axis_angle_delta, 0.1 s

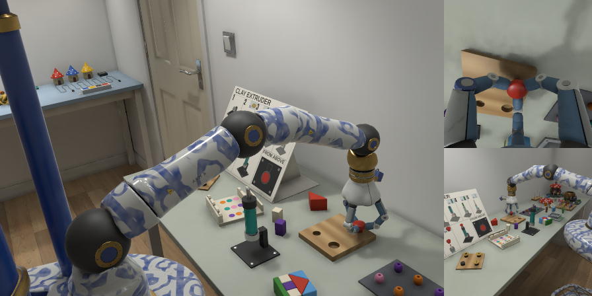R 636 261 833, 0 0 -100, 19 -98 0, 24, tips 0 -22 131, 16 10 131, -17 9 131. Base. Camera 271 -634 1494, 3 92 -40, 99 -8 -9

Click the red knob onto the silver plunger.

position: -1.9 0.0 3.3; rotation: 0.06 -0.22 0.97 0.3; gripper: 0.9; thumb: 0.0 1.4 -0.8; index: -1.9 -1.1 -1.4; middle: 1.9 -1.0 -1.5
base: 0.0 0.0 0.0
